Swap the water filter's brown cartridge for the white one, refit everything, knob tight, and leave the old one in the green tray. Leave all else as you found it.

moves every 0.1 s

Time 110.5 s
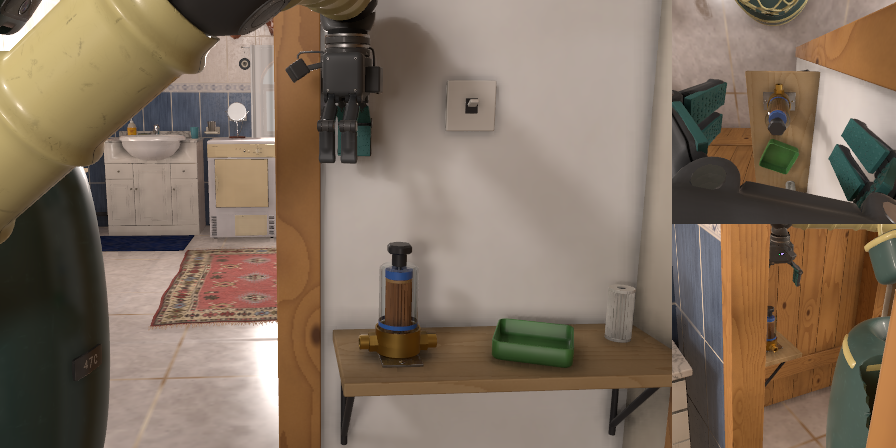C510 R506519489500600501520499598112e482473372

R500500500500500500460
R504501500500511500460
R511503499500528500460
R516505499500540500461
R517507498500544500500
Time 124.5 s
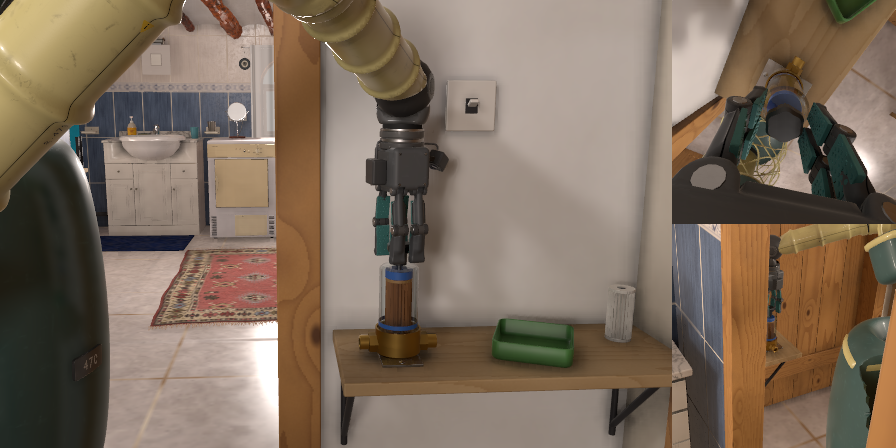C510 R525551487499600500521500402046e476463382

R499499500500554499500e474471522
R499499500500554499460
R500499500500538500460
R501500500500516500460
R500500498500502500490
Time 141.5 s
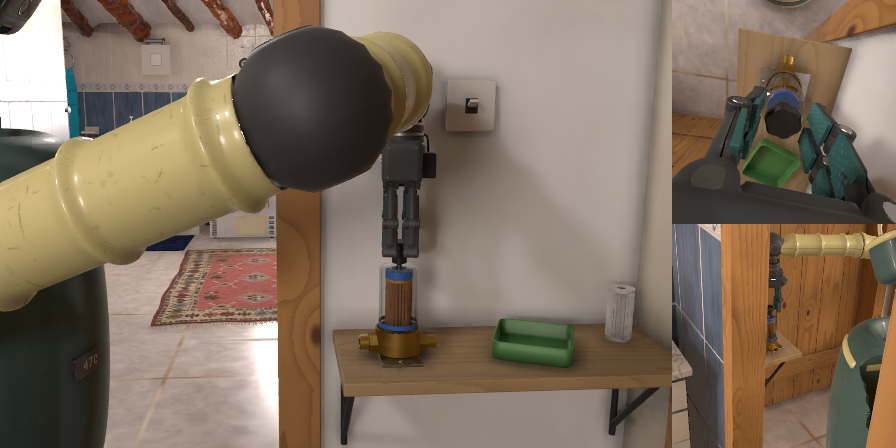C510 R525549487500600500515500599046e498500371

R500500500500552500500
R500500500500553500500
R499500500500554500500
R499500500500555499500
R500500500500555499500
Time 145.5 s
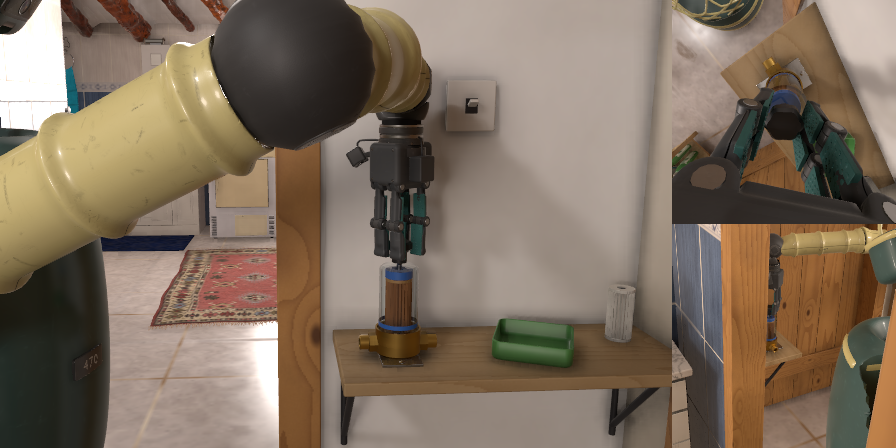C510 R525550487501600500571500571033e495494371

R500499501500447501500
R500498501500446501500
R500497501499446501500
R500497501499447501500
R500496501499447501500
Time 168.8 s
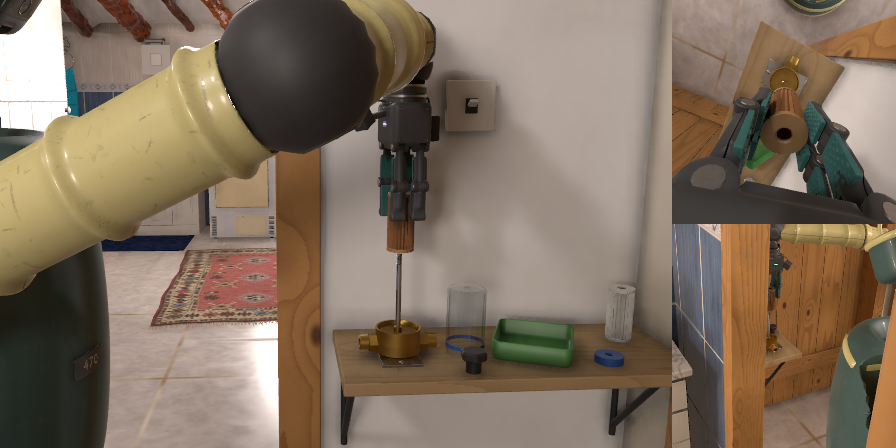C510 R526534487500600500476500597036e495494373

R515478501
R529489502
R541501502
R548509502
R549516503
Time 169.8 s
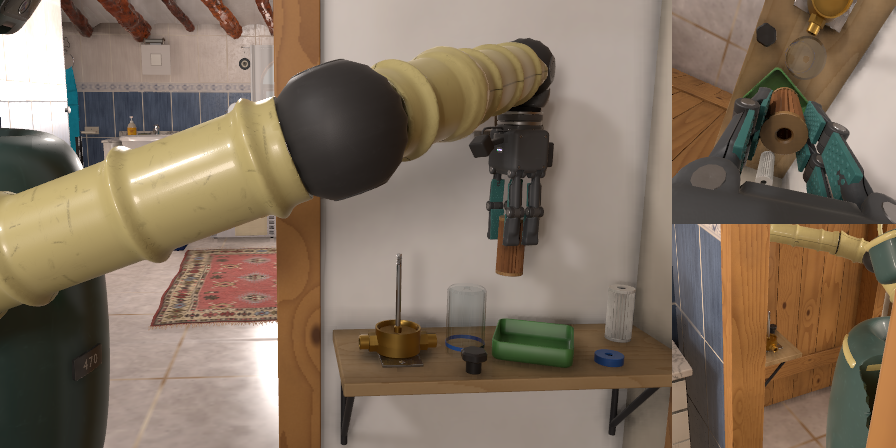C510 R569548490499600500476500597036e503505391

R532541502
R523542501
R513534500
R505524500
R501512501
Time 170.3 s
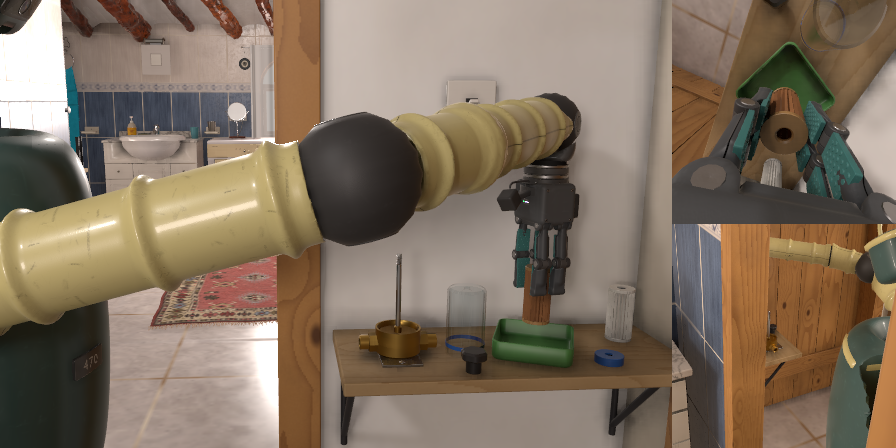C510 R578564490500600500476500597036e506516395

R500504501
hold
hold
R500509500
R500518500
R500522500
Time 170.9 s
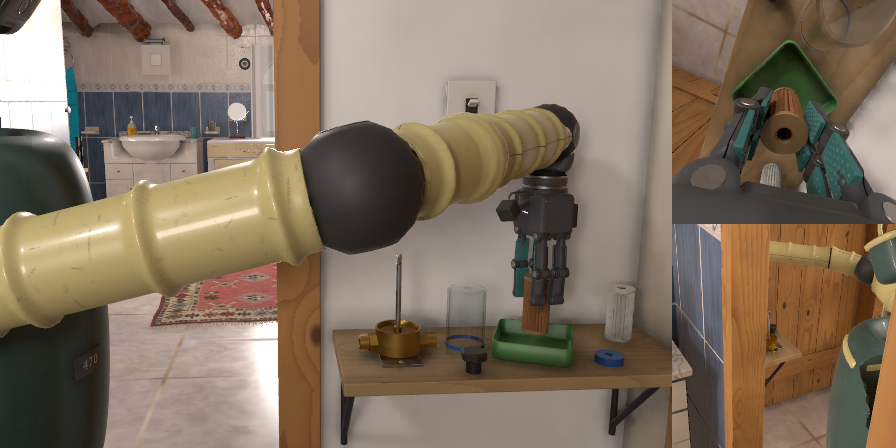C510 R578569491500600500476500597036e507518394

R500519500
R499515500
R499510499
R500505499
hold
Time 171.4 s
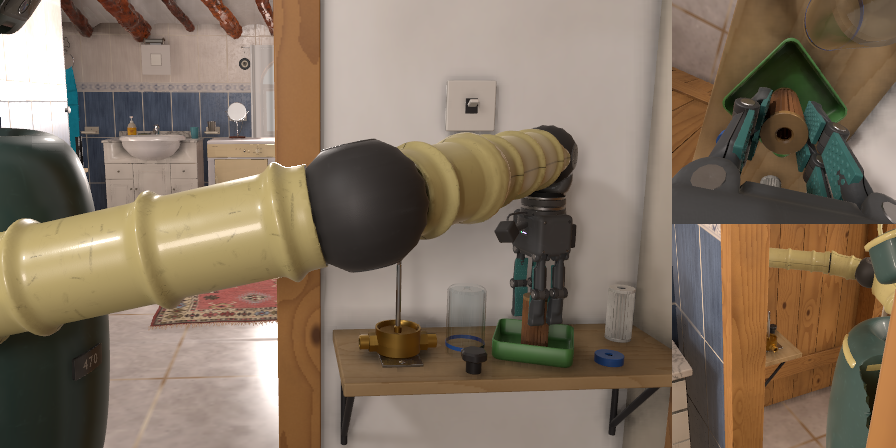C510 R578576490500600500476500597036e508522393

hold
R500500500
hold
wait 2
R500500500500500500517
hold
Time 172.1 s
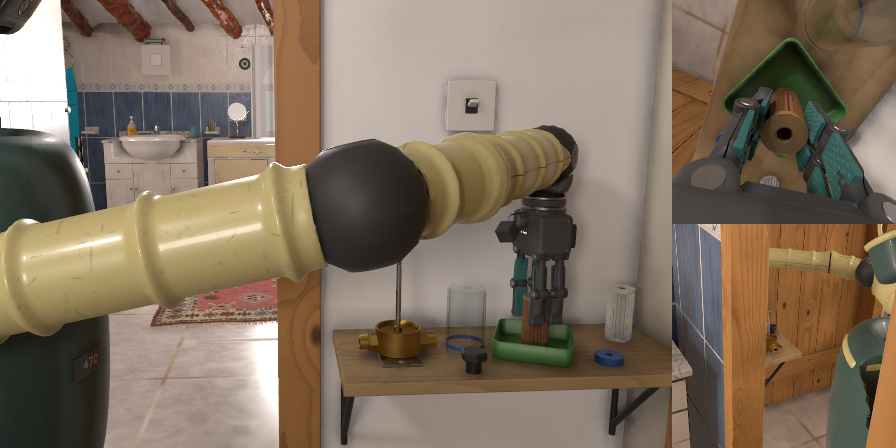C510 R578576490500600500476500597040e508522393

hold
R500500500
hold
hold
R500491500
R500482500
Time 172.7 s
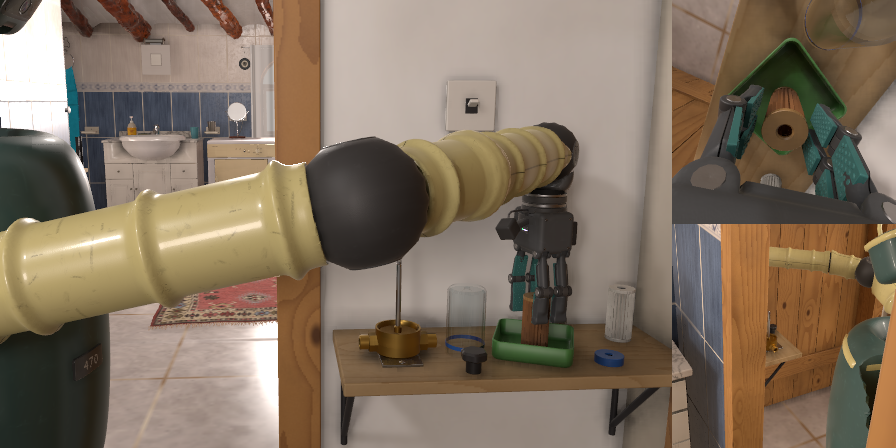C510 R578573490500600500476500597053e508521393

R500473500
R501469501
R507469503500498498500
R515474506501497496500
R529483512502496492500
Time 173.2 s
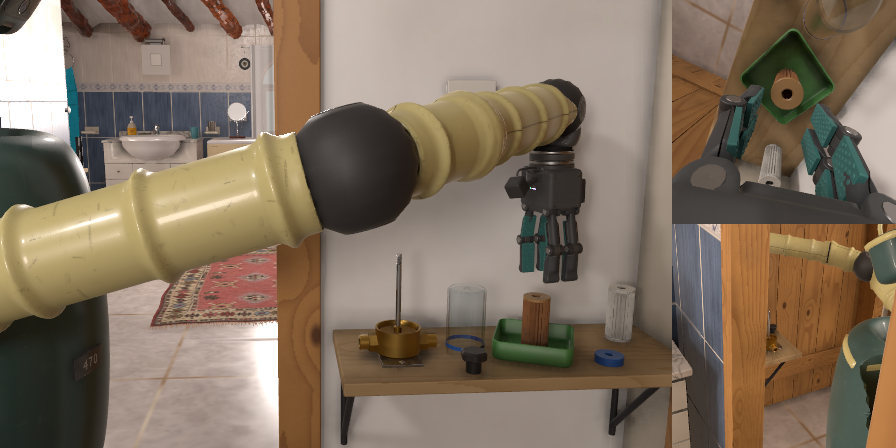C510 R583558492504600501473500596053e506514398

R542491516503495489500
R547498519504494488500
R548503518504494487500
R547507517504494487500
R543509516504495488500
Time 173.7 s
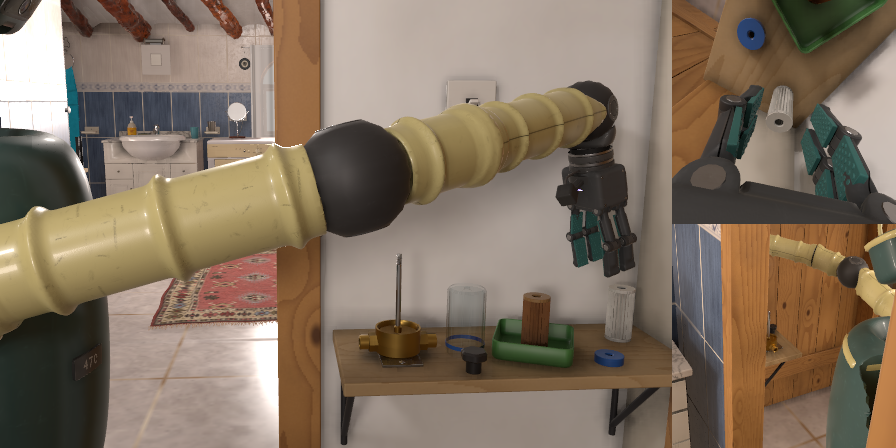C510 R608559502524597510463500593053e506518414

R532510513504496490500
R520509508502497493500
R509506503501499496500
hold
hold
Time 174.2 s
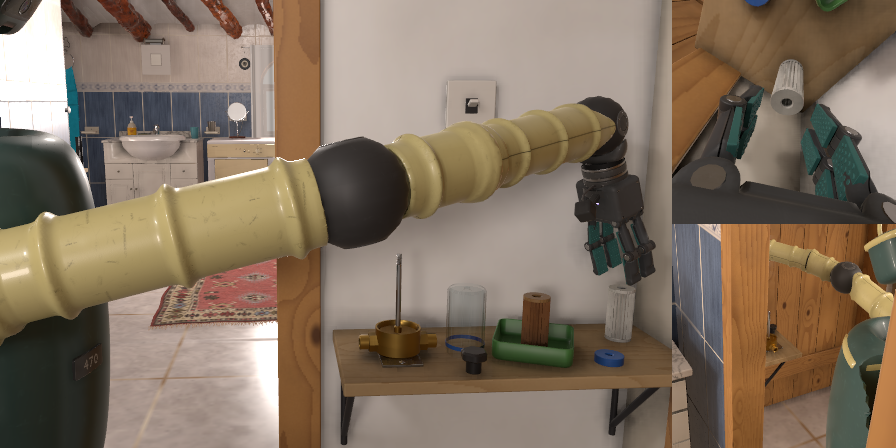C510 R615562505531594513460500592053e506522421

hold
R504507503
R506516505
R503524504
R499526500
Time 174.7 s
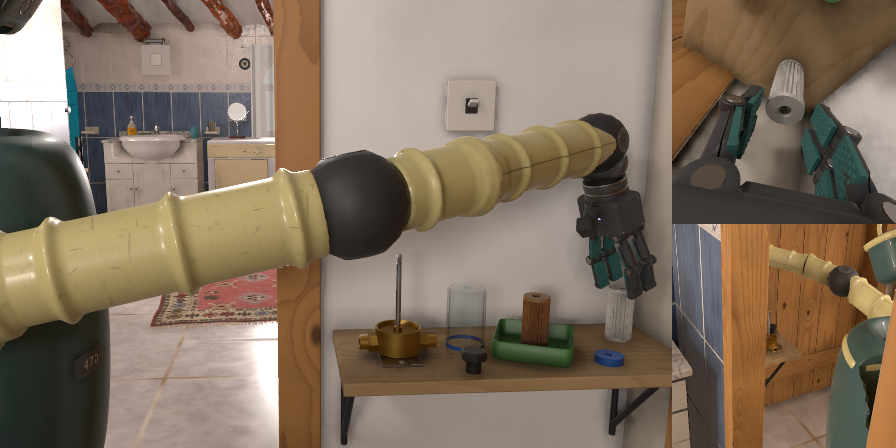C510 R617568506531594513460500592053e507526423

R497525498
R497521498
R497512499
hold
hold
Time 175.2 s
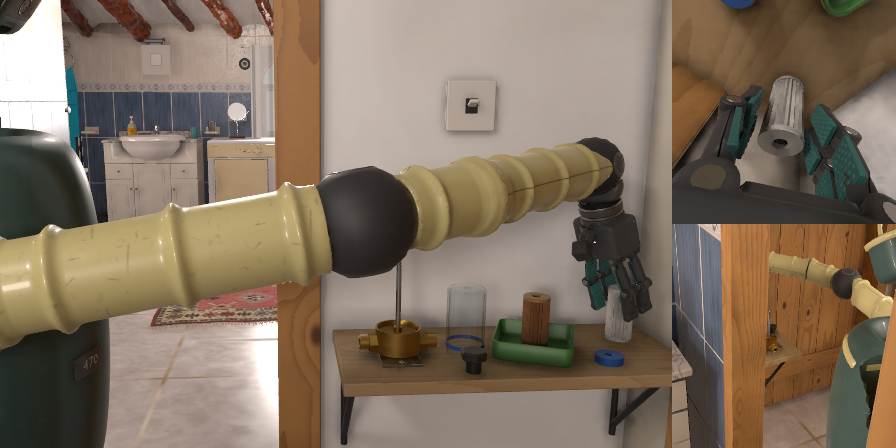C510 R616577506531594513460500592053e508529418

R500499501500499500460
R500500500500500500460
R500500500500500500460
R500500500500500500490
R500500500500500500490
R500500500500500500490
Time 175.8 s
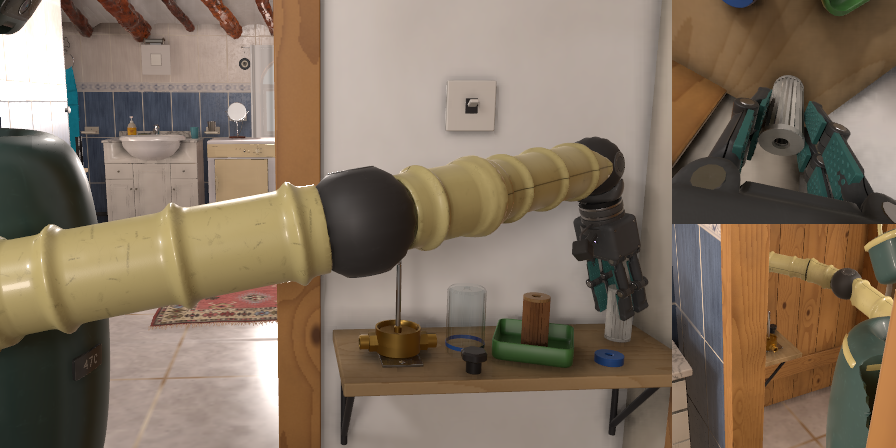C510 R616577506531594514460500592037e508530418

hold
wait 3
R500488500
R497476500
R486466498500501500500
R473462495500502500500
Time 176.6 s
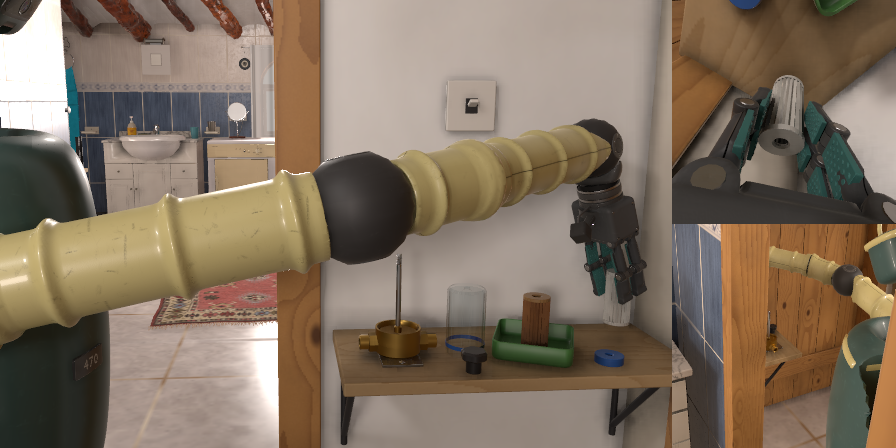C510 R613568506531594513460500592037e507524416

R463462491500503500500
R456466490500503500500
R453471490500502501500
R450473490500502502500
R449474490500503502500
